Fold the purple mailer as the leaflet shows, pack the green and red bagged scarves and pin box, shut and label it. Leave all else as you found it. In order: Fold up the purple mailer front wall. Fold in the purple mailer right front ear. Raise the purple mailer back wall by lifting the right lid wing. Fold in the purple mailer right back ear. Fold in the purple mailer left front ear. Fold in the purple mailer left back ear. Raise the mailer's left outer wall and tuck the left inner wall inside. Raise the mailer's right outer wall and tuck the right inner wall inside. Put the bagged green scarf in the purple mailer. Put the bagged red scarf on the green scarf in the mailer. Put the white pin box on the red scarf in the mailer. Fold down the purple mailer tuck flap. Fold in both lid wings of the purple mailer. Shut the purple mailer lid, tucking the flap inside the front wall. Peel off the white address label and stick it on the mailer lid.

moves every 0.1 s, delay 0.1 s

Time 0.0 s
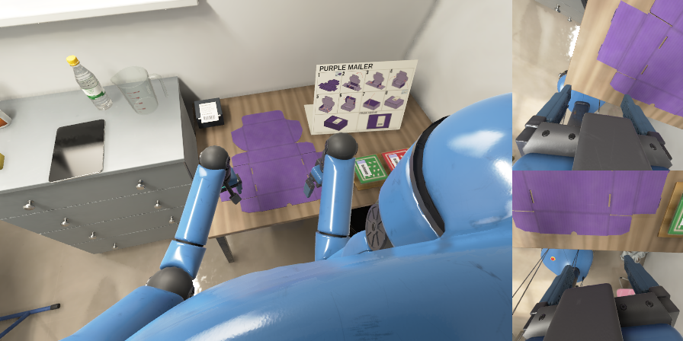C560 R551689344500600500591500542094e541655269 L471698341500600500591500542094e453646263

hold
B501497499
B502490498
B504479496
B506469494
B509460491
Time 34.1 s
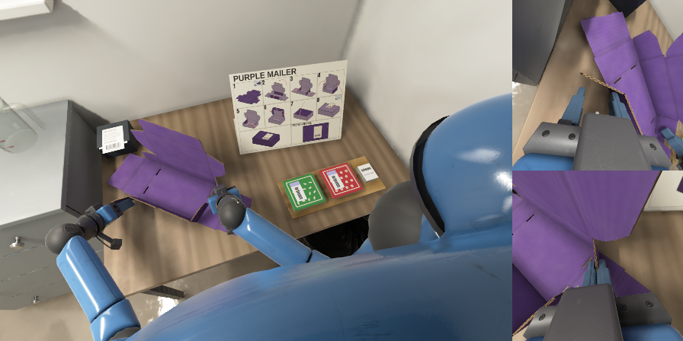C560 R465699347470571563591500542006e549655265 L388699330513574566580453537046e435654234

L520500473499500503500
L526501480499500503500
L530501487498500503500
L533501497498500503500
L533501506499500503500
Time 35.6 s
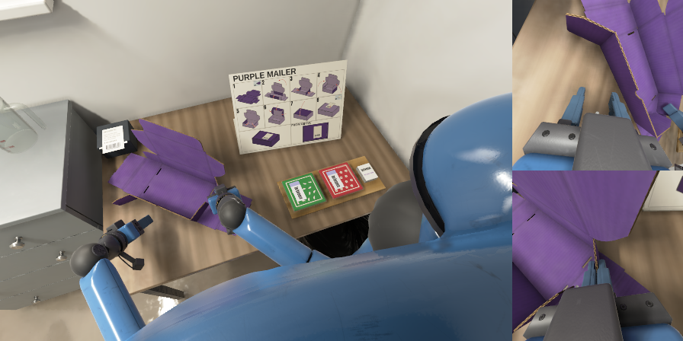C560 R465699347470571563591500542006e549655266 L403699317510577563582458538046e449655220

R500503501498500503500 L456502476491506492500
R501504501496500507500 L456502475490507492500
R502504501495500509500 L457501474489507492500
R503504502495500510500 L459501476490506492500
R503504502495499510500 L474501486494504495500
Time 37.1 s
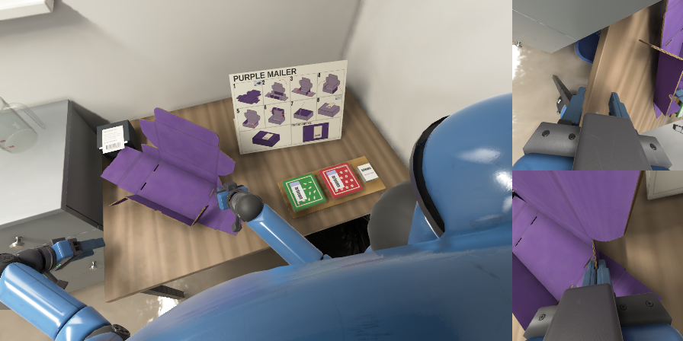C560 R467699348455569556588524541006e552654261 L374700300534584543579450536046e424652236

L517500508
R499503500501500496500 L515490507
R498503499503500492500 L513480507
R497503499504500490500 L514477507501499500500
R497503499504500490500 L515477507502498501500
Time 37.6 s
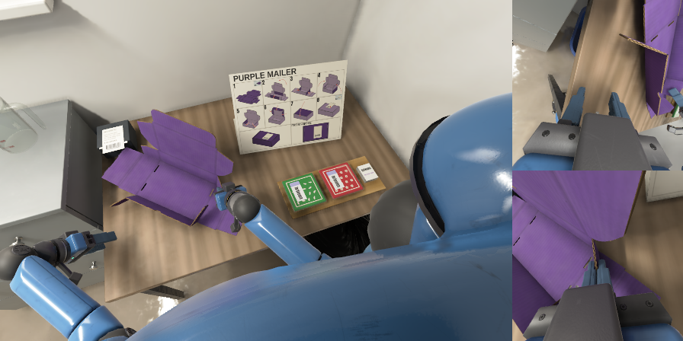C560 R467699348459571558589518541006e552654262 L383696304534584543579450536046e430654235

R497503499504500490500 L517479508504497502500
R498503499504500491500 L519481509505497502500
R499503499503499494500 L521486511506497502500
L523491512506497502500
L524497511507496503500
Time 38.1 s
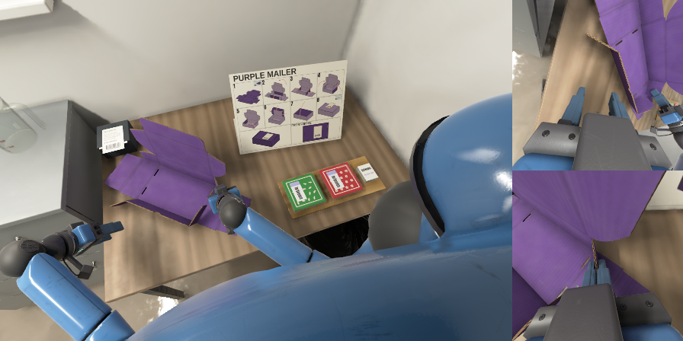C560 R465699347470572563591501542006e549655266 L393686308528582550579450537046e437655230

L525501511507496503500
L525504512508495503500
L523506511509495504500
L519507509509495504500
L514507507508495503500
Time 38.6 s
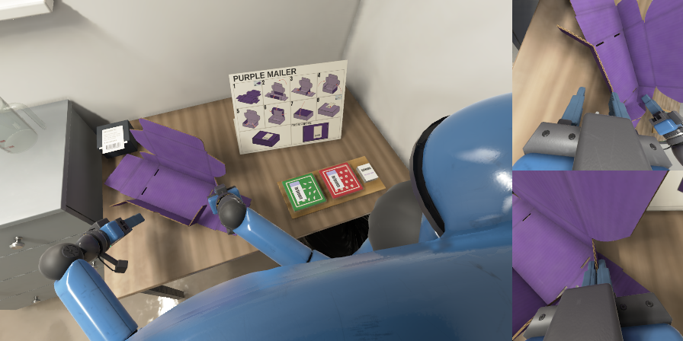C560 R465699347470572563591501542006e549655266 L406686315518575563579450536046e449655219

L511508505508495503500
L510509505507495503500
L511506505505497504500
L512502506503498505500
L512501506500498506500
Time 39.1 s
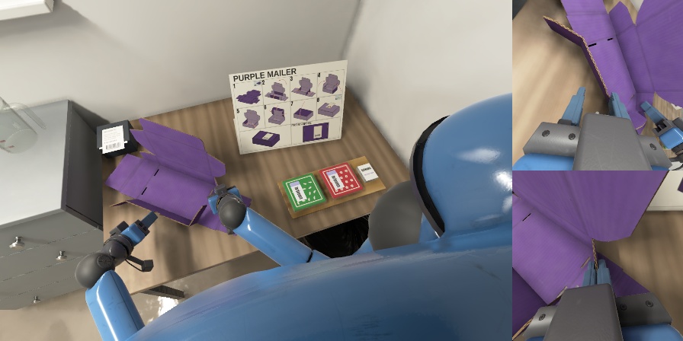C560 R465699347470572563591500542006e549655266 L413690318507567574579451537046e455653209

L511500505498499508500
L508501503496500511500
L504502502494500514500
L503503502494500515500
L503504501494500514500
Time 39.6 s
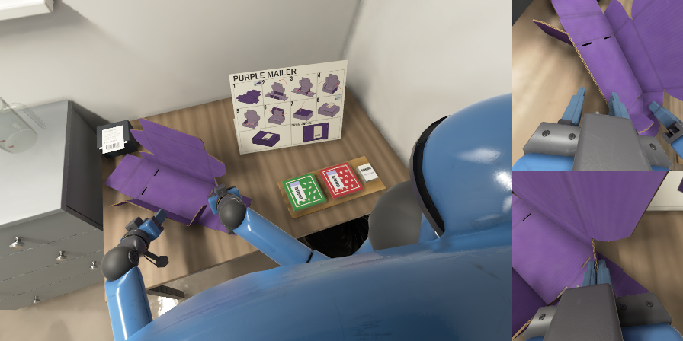C560 R465699347470572563591500543006e549655266 L418691320493571571586468540046e452652205

L502506501495500508500
hold
hold
hold
L501510500496500503500
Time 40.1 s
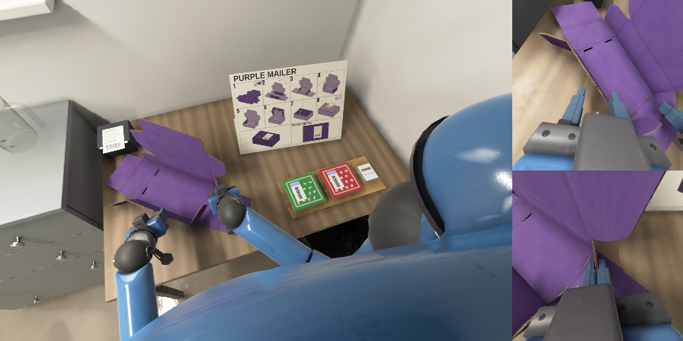C560 R465699347470572563590500543006e549655266 L419690321483572568589482541045e449653205

L501512500495500505500
L501515500495501506500
L501519499494501506500
L501522499493500506500
R499501502 L499501502500500499500
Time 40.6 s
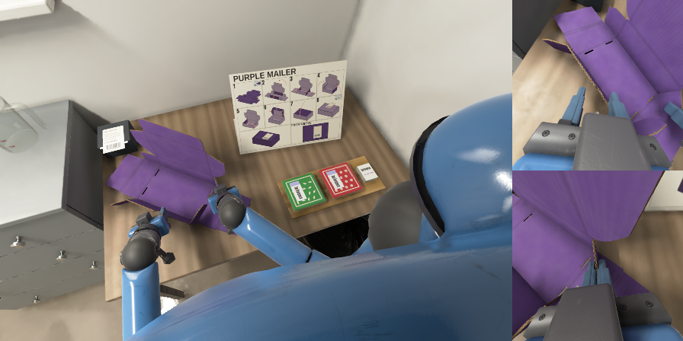C560 R465699348470572563590500543006e549655267 L419689322477571566590491542045e447653205

hold
hold
hold
hold
hold
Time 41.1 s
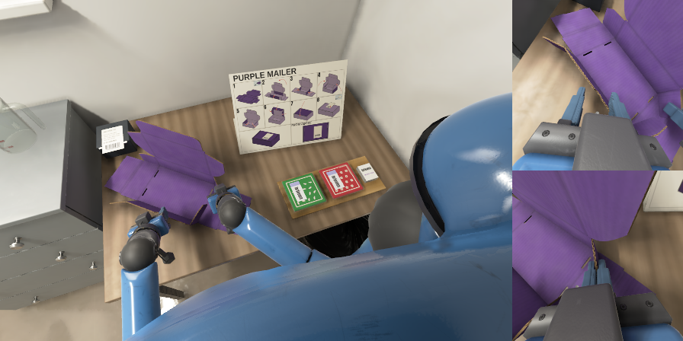C560 R465699347470572563590500543006e549655265 L419689321478571567590489542046e448653204

L500501500498500503500
L500503500497500506500
L500503500497500507500
L499502500497499507500
hold
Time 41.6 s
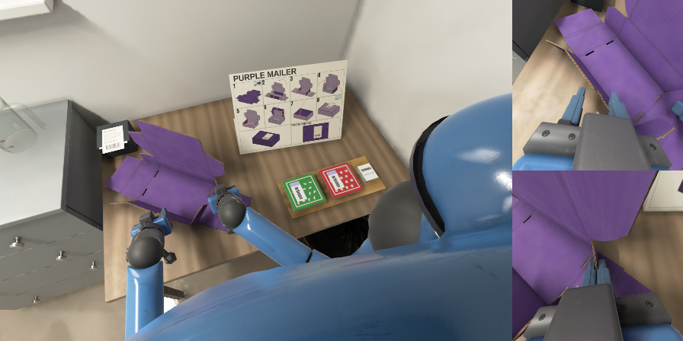C560 R465699347470572563590500543006e549655266 L419690321472572564591498542046e447653205

L500501500499500501500
hold
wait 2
L500503500500500501500
L500505500499500502500
L500506500499500502500
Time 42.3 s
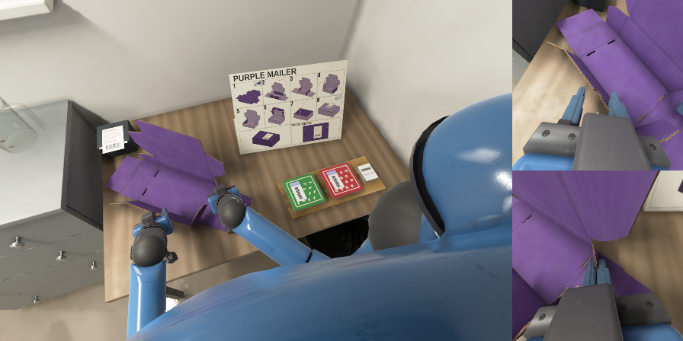C560 R465699347470572563590500543006e549655266 L419691321469572563591502542046e446653205

R500501500 L499505501499500502500
L499505500499500502500
L499506500
L499507500499500501500
L499506500
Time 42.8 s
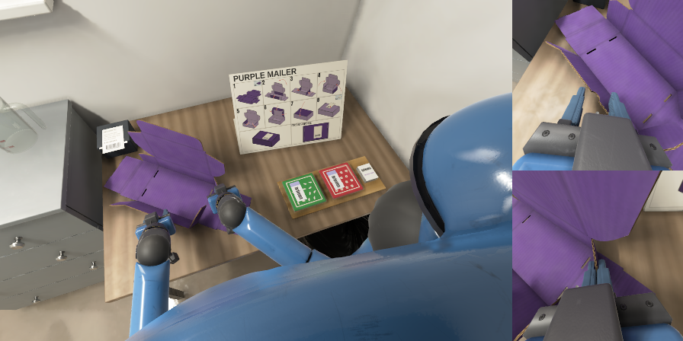C560 R465699347470572563590500543006e549655266 L419694321467572561590505542046e446653206

L499506499
L499506499
L499507500
L500506500
hold
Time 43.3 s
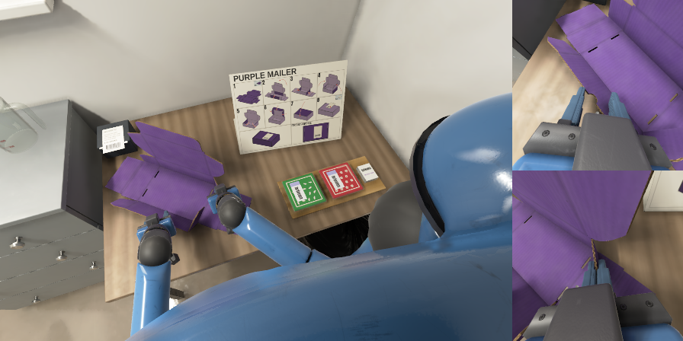C560 R465699347470572563590500543006e549655266 L418697321466572561590506543046e446653206

hold
L496500499498500505463
L492499497496500509500
L490498495495500510500
L490498495495500510500
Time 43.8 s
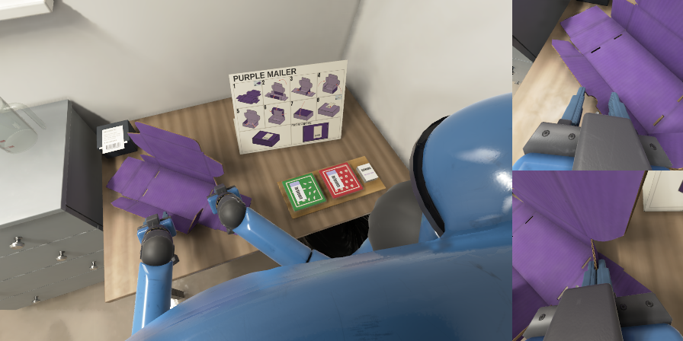C560 R465699347470572563590500543006e549655266 L416697321461571559590513542039e445653206

L493499497497500506500
hold
L500500500501500496500
L502500501504500492500
L503500501505500490500
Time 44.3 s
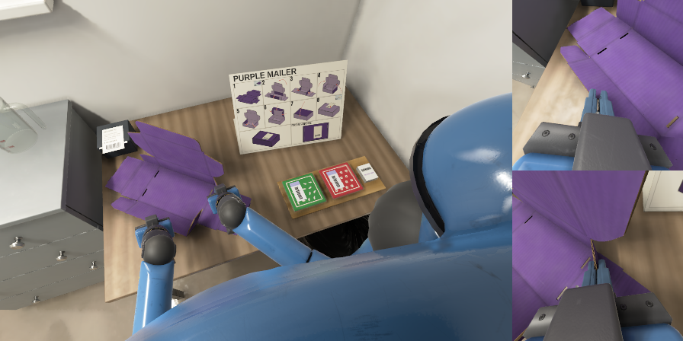C560 R465699347470572563590500543006e549655266 L414696319457570557589521542008e445653207

L503501501504500490500
L501503502503500494500
L500506501
L500507501
L500507501
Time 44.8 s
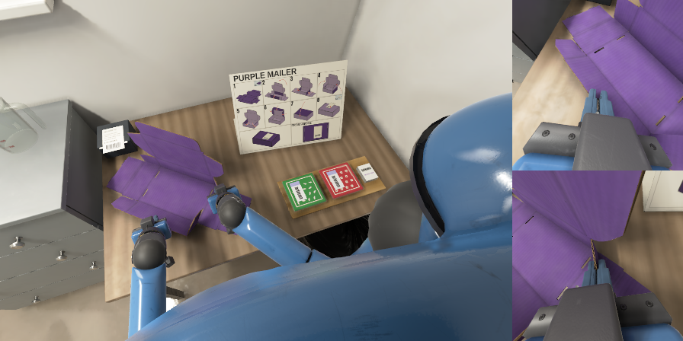C560 R465699347470572563590500543006e549655266 L414698320466571561590507543008e447653205

L500508501
L500507501
L500504501
hold
L501497501
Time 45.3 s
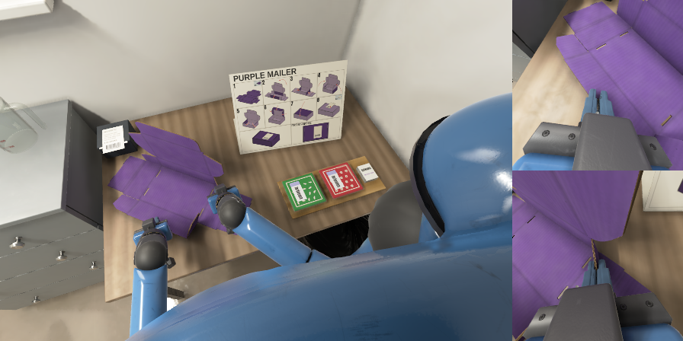C560 R465699347470572563590500543006e549655266 L414701320466571561590507543008e447653205

L501492501
L501494501
L500498501
hold
hold
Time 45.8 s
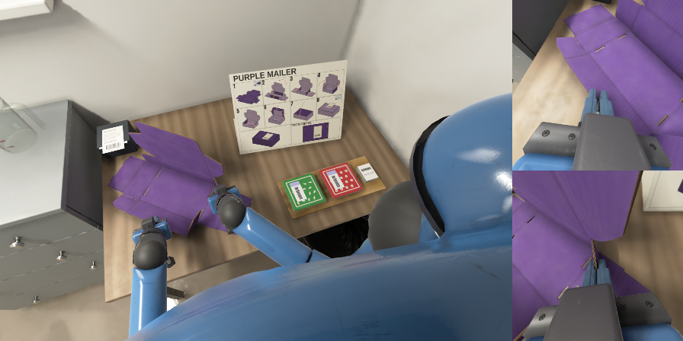C560 R465699347470572563590500543006e549655266 L414698320466571561590507543008e447653205

hold
hold
hold
L499500501
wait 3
L499499500499500502500
L499496500498500504500
L499495500497500505500
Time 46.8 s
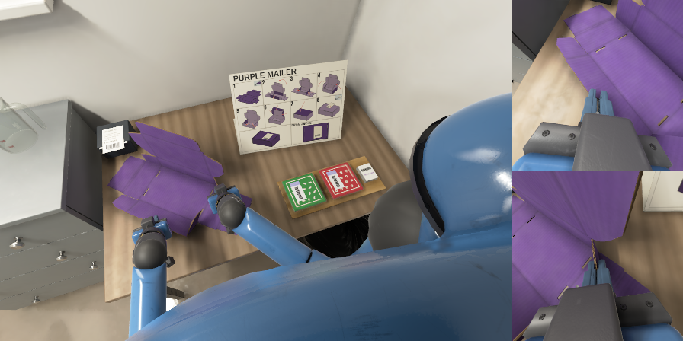C560 R465699347470572563590500543006e549655266 L414698320465571561590508542008e447653205

L499496500498500504500
L500498500501500499500
L501500500503500494500
L501503501502500494500
L501505501
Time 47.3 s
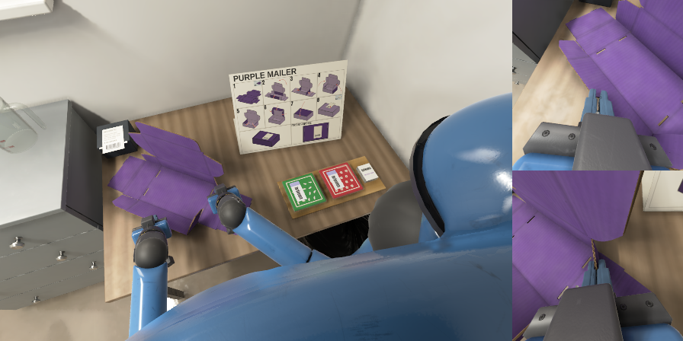C560 R465699347470572563590500543006e549655266 L414697320465571561590509542008e447653205

L500506501
L500506500
L500505500
L500506501
L500506501
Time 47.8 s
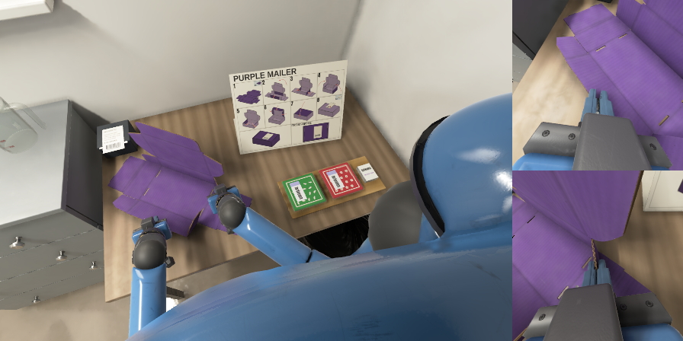C560 R465699347470572563590500543006e549655266 L414699320466572561590506542008e447653205

L500505501
hold
L500501501
L500496501
L501491501
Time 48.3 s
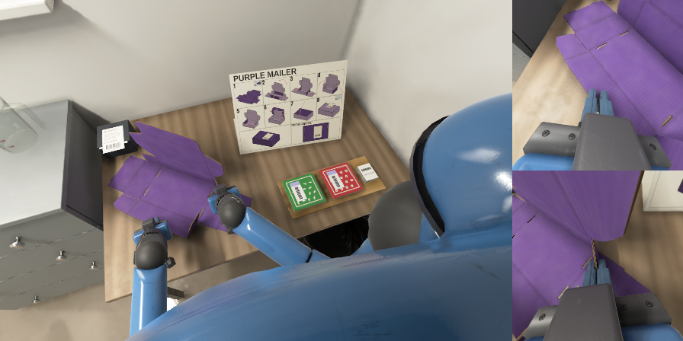C560 R465699347470572563590500543006e549655266 L414701320466572561590507543008e447653205

hold
L500498500
hold
hold
L499498500499500502500
L499496500498500504500
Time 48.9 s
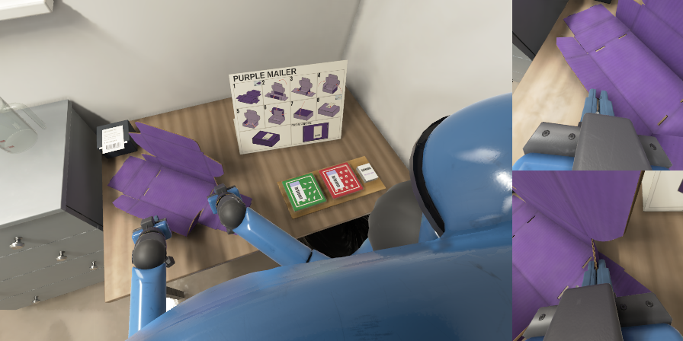C560 R465699347470572563590500543006e549655266 L414698320466572561590506542008e447653205

L499495500498500505500
L499495500498500505500
L500498500500500499500
L502500501503500493500
L501503501503500494500
